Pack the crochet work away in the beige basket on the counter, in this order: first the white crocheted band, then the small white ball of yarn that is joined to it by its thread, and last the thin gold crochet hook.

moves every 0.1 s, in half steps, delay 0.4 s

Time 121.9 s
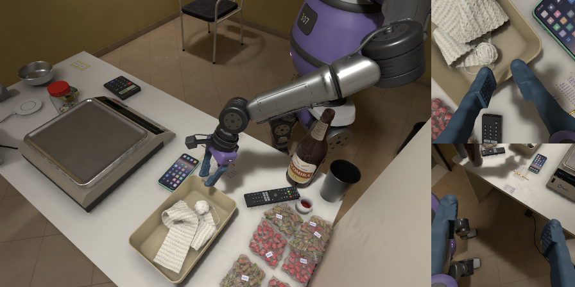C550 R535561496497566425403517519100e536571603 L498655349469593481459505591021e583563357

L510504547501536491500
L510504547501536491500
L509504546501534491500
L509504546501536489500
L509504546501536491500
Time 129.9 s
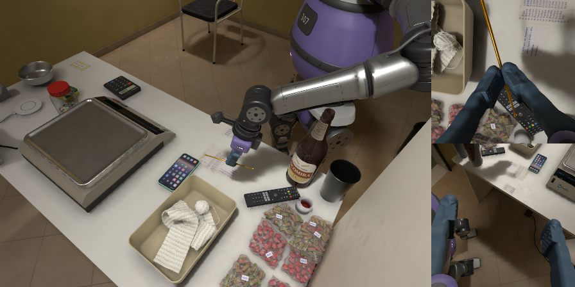C550 R535561496497566425403517519100e536571603 L514651359479598500523505597001e596560350

L473500456499466509500
L473500456499466509500
L473498456499466509500
L475498456499464509500
L475500456499464509500e475500513
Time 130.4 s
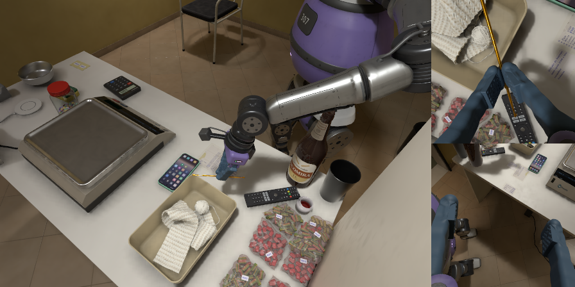C550 R535561496497566425403517519100e536571603 L507651347472595491489506599001e594561351

L475500456497466509500
L473498456497466509500
L475502456499466509500
L473506456499466509500
L477534463499470509500
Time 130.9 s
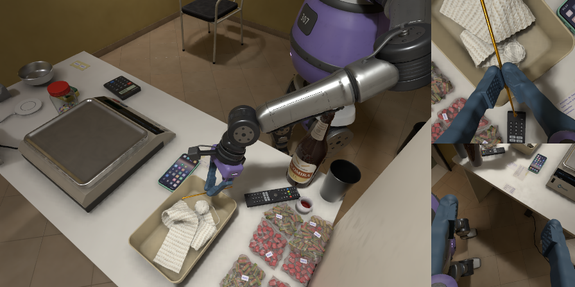C550 R535561496497566425403517519100e536571603 L499651334469593480456504590001e588563354

L482560470498476507500
L490578482499486504500
L496582495
L500562500
L501538502498502501514
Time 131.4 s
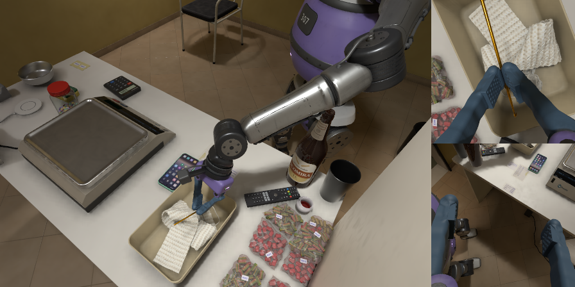C550 R535561496497566425403517519100e536571603 L493656323469590470430500572001e578568360

L501518502
hold
hold
hold
hold
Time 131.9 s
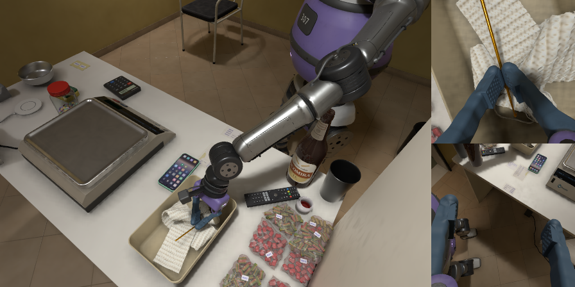C550 R535561496497566425403517519100e536571603 L492672322469590468428500569001e572582369

hold
hold
hold
hold
L500484500
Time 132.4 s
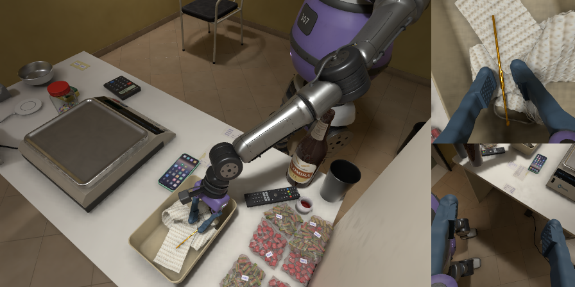C550 R535561496497566425403517519100e536571603 L492672322469590468428500569020e571583369

L500464500
L504436501
L511416509502502499540
L534416525501504497540
L554428541501506497540
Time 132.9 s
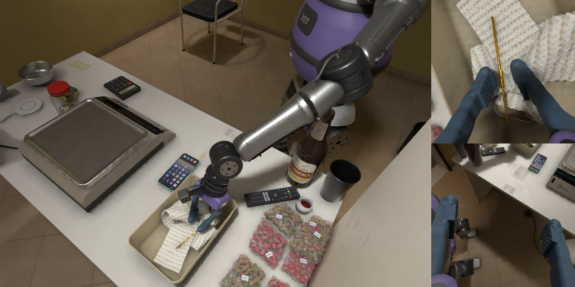C550 R535561496497566425403517519100e536571603 L492670322469590468428500569020e572581368

L563436550503508497540e579438452
L567442555503510497540e578452463
L567446555503510495540e584478467
L563450550503508497500
L548462537503506497500
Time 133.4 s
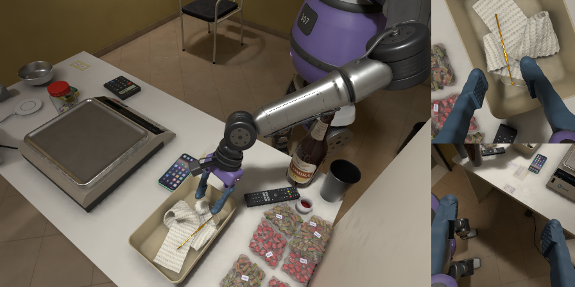C550 R535561496497566425403517519100e536571603 L500649328469590470431500572054e585563355

L529476524503504497500
L513490513
L504498505
hold
hold
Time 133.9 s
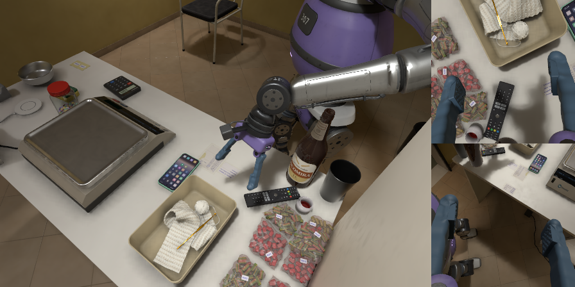C550 R536561496497566425403517519100e536571603 L516635341468591474436500577100e606556347

hold
hold
hold
hold
hold
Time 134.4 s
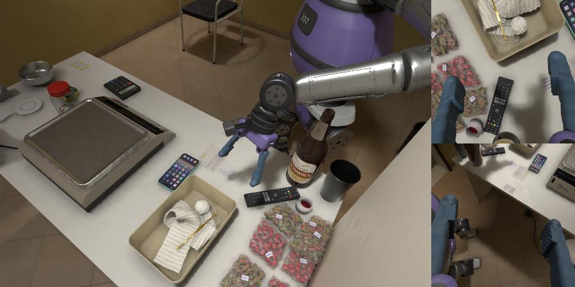C550 R535561496497566425403517519100e536571603 L517635342469592474436500577100e608556347

hold
hold
hold
hold
hold
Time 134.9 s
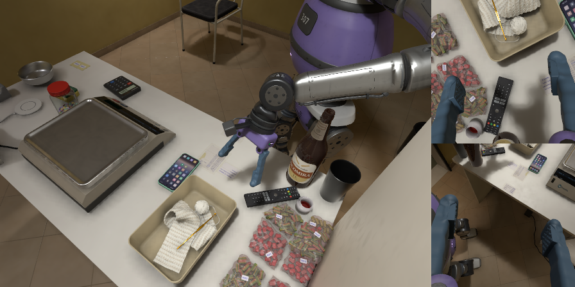C550 R535561496497566425403517519100e536571603 L517635342469592475436500577100e608556347

hold
hold
hold
hold
hold
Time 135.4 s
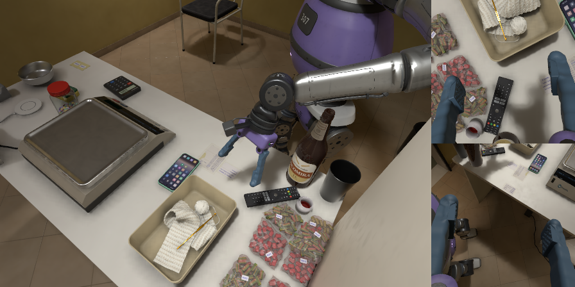C550 R535561496497566425403517519100e536571603 L517635342469592475436500577100e608556347

done
